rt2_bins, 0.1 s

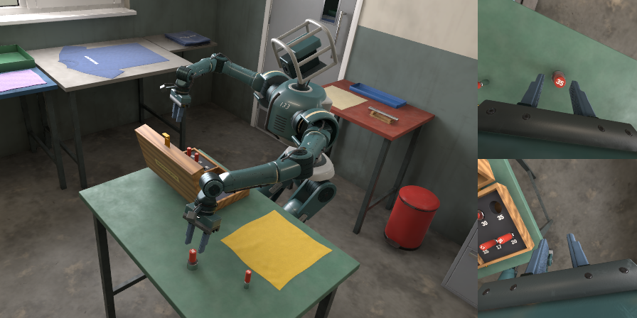R 503 -245 161, 17 4 -98, 26 -97 0, 34. L 600 516 107, 23 15 -96, 54 -84 0, 45. Base. Camera 842 1371 988, -33 -78 -53, -94 33 10

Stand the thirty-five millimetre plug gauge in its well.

0 128 128 128 128 128 128 177 130 127 123 128 128 128 151 128 128 128
